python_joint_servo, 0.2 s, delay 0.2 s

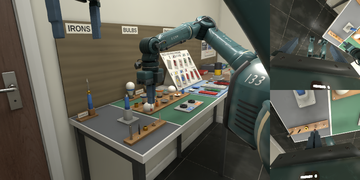R joints 136 33 -124 108 -55 75 -102, 414 -141 117, 1 1 -100, -34 -94 -1, 3. L joints 150 10 -139 52 -27 108 -154, 471 156 364, 0 0 -100, 0 -100 0, 110. Torso joints 246. Base. Camera 205 471 331, 40 -88 -25, -92 -40 -6
right.servo_j([2.375, 0.578, -2.165, 1.879, -0.964, 1.315, -1.774])
right.gripper.move(0.003)
left.servo_j([2.627, 0.170, -2.419, 0.909, -0.477, 1.889, -2.695])
left.gripper.move(0.110)
torso.move(0.246)
base.move(0.000, 0.000, 0.000)

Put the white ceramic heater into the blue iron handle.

right.servo_j([2.354, 0.505, -2.108, 1.513, -0.901, 1.528, -1.988])
right.gripper.move(0.000)
left.servo_j([2.626, 0.169, -2.419, 0.906, -0.477, 1.890, -2.696])
